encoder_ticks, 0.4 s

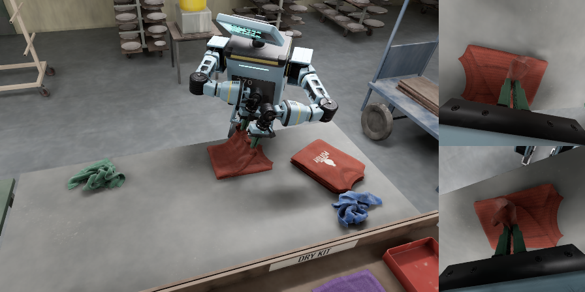R joints 105 4 -95 104 81 -98 67, 372 22 973, 15 -20 -97, -54 81 -25, 7. L joints 94 36 -80 103 77 -80 -80, 499 108 972, 15 -21 -97, 53 -81 26, 7. Torso joints 474. Base. Camera 1687 272 2004, -72 -21 -66, -30 95 3
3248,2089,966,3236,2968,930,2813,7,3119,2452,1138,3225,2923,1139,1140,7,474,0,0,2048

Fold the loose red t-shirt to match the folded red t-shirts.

3248,2089,965,3235,2968,930,2812,6,3119,2452,1138,3225,2922,1140,1140,5,474,-5,8,2048
